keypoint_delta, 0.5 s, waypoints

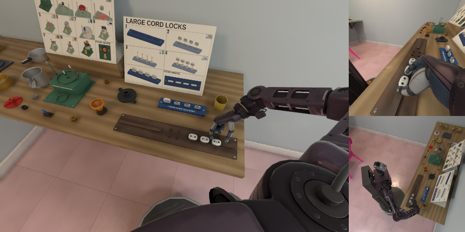R 168 509 258, -16 77 -62, -97 0 25, 25, tips 13 13 104, 12 65 105, 6 37 62, -8 33 56, -18 33 50. Base. Head -22 54. Camera 551, 0 81 58, 100 0 0

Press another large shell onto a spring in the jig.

R499506500501499498501499498t499500500i500500500m500500499r500500499l500501499
